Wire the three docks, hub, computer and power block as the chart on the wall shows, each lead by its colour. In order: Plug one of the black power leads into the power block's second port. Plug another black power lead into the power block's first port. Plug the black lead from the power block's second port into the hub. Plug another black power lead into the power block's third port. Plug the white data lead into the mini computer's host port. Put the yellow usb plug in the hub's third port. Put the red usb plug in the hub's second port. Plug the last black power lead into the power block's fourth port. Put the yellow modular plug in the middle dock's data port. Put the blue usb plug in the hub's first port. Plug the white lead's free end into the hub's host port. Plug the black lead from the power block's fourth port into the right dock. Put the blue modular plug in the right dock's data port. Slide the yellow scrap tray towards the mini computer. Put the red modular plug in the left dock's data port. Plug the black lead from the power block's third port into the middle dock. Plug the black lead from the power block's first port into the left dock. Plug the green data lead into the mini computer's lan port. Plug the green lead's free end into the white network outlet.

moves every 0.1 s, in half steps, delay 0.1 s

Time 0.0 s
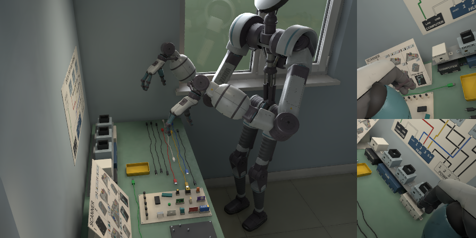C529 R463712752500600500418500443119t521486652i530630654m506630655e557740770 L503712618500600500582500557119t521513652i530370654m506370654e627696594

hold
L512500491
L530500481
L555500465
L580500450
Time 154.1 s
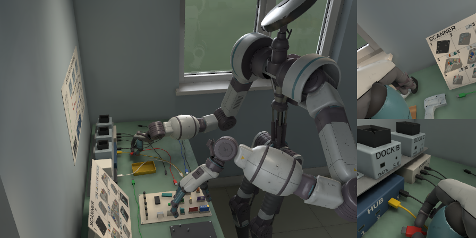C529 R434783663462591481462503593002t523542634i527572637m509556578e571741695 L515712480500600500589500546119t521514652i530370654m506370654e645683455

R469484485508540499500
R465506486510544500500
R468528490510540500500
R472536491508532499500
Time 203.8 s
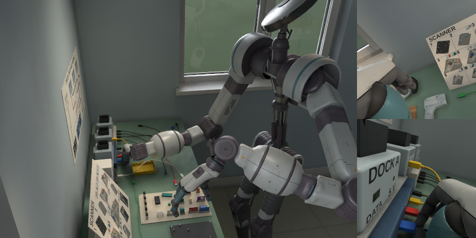C529 R420789650461591516491479597000t523549632i527568635m509554586e547741665 L515712480500600500589500546119t521514652i530370654m506370654e645683455

Rm500500496
hold
R491500494t503512493i503484491
R500500498500500500500t502502498i501495496m500500504
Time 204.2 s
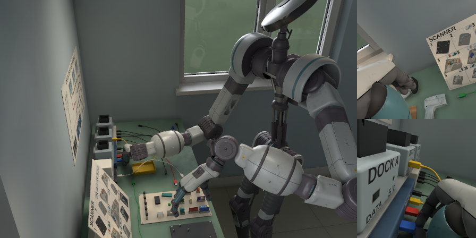C529 R420789650461590516492479597000t523549632i527568635m509554582e547741665 L515712480500600500589500546119t521514652i530370654m506370654e645683455

R504500501t501491501i499508499m500500508
R504500499t501487502i498513500m499501509
R514494499t500486502i498513500m499501507
R530482499t500493501m500500503
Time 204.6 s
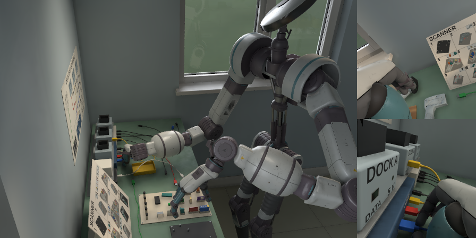C529 R421789650460590516492479597006t524539633i526578635m508554590e548741665 L515712480500600501589500546119t521514652i530370654m506370654e645683455

R545462488500498500500t500498500i500502500m500500502
R549436467500494500500i500499500e531510513
R558424449500486500500e538510519
R573432444498476500500t500501500e555512533
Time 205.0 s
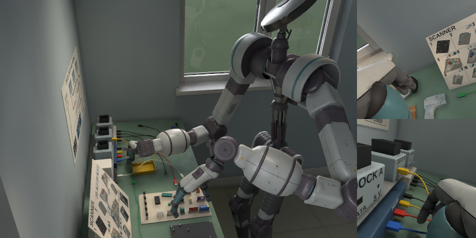C529 R430780646460590514489479597013t524535633i526582635m508554593e554743667 L515712480500600501589500546119t521514652i530370654m506370654e645683455

R586454450496464499500e573512556
R589472463494454499500e580506581
R583486475493448497500e580496601
R576496484493444497500e572484613
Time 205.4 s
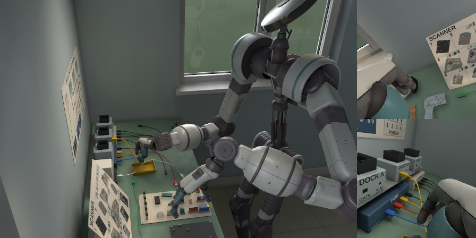C529 R447771636458591501464482591011t524536633i526581635m508554593e568745678 L515712480500600501589500546119t521513652i530370654m506370654e645683455

R569500487491442498500e563472621
R567506490491442496500e554460626
R566508492491442496500e542448629
R564506492493442493500e528438629
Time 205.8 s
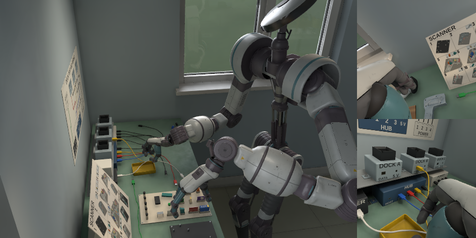C529 R461772632464591482431486571011t524536633i526581635m508554593e581741701 L515712480500600501589500546119t521514652i530370654m506370654e645683455

R566510494493442493500e516428629
R564508494493442493500
R566508492493440493500
R564506492494440491500
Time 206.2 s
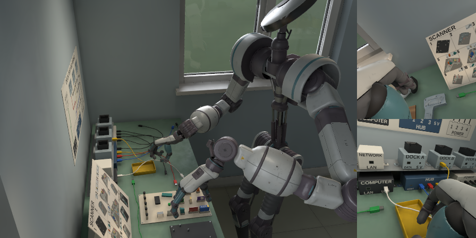C529 R475773630478592467408491538011t524536633i526581635m508554593e584727726 L515712480500600501589500546119t521514652i530370654m506370654e645683455

R566510492496442491500e450394605
R564512492496442491500
R566516492496442491500
R566524496496442491500
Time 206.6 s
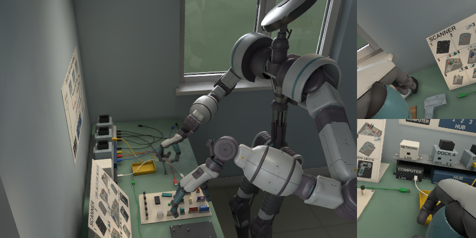C529 R489775628498592461400497499011t524536633i526581635m508554593e576708746 L515712480500600500589500546119t521514652i530370654m506370654e645683455

R563534501498448490500
R554546508499460492500
R541552511499474494500
R528548511499484496500
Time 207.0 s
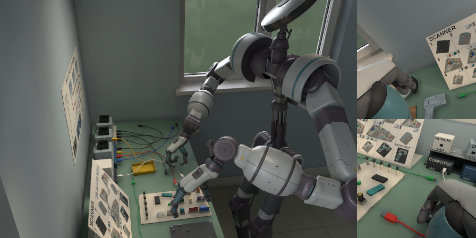C529 R502783628515592463406502467011t524536633i526581635m508554593e564692755 L515712480500600500589500546119t521513652i530370654m506370654e645683455

R516532507498490498500
hold
hold
R500500500
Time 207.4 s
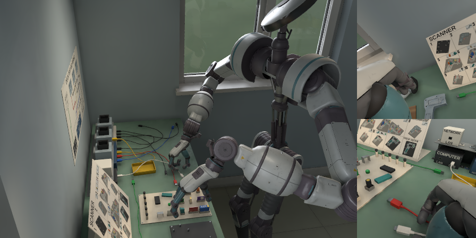C529 R505789629518591463408502461011t524536633i526581635m508554593e562691755 L515712480500600500589500546119t521514652i530370654m506370654e645683455

hold
R500502498t500502500i500497500
R497506494502500498500t500504500i501495500
R494512491502498498500
R494516489i500496500
R494518491500498498500
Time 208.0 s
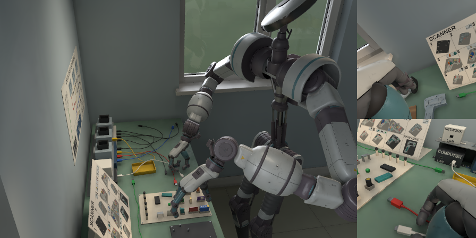C529 R505790628519591464408503461006t524539634i527577635m508554593e561692754 L515712480500600500589500546119t521514652i530370654m506370654e645683455

R497520496t500499500i499500500
R498516498t500502498i500496498m500500498
R502514500t500500499i500499500m501500500
R500508500t500501500m501500500
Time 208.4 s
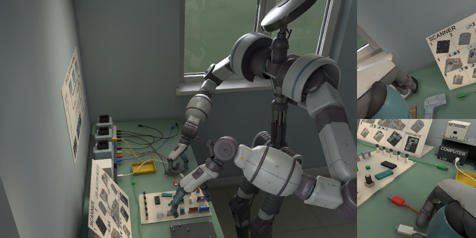C529 R504794627520591464408504460004t524540633i527575635m508555593e560694752 L515712480500600500589500546119t521514652i530370654m506370654e645683455

Rt500505499i500496499m500500498
Rt500501501i500501501m499500500
Ri500502501
Rm500500502
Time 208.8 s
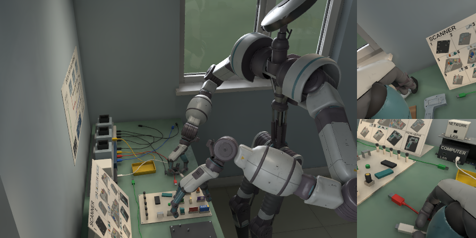C529 R504794627520591464408504460000t524543632i527572634m509554591e560695752 L515712480500600501589500546119t521514652i530370654m506370654e645683455

Ri499503501
Rt500496500i499506501
Rt499491501i498510501
Rt499491501i498510501
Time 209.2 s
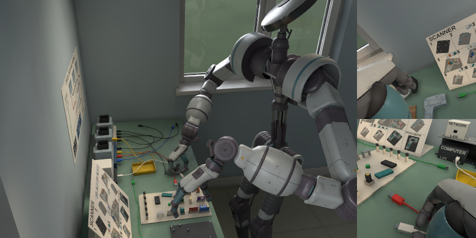C529 R504794627520591464408504460003t524542633i527575635m509554593e560695752 L515712480500600501589500546119t521513652i530370654m506370654e645683455

Rt500495500i499509501
Ri499506501
Ri499502500
Rt501505498i501495499m500500498
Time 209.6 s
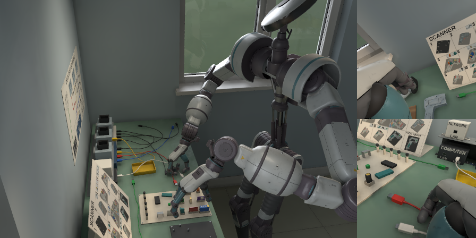C529 R504794627519591464408504460015t524534633i526583635m509554593e560695752 L515712480500600501589500546119t521514652i530370654m506370654e645683455

Rt501511496i502489496m500499496
R500504500t502515494i503485494
Rt501511496i502489496m500500496
Rt499492504i498508505m500501503
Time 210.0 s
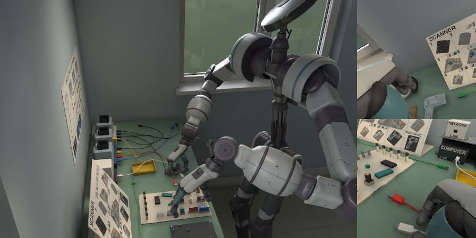C529 R504795627520591464408504460000t525544630i528574631m509554590e560695752 L515712480500600501589500546119t521514652i530370654m506370654e645683455

Ri497514507
Ri497516506
Ri497511504
R500504498i498508503
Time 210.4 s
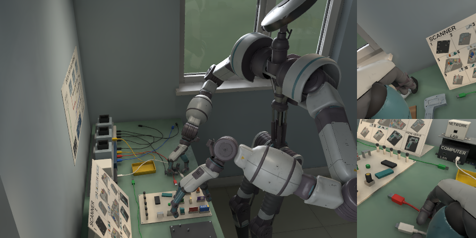C529 R504794627519591464408504460010t524537633i526580635m509555592e560695752 L515712480500600500589500546119t521514652i530370654m506370654e645683455

R503504493
R506504489e497506494
R507506484
R507506484i499503502
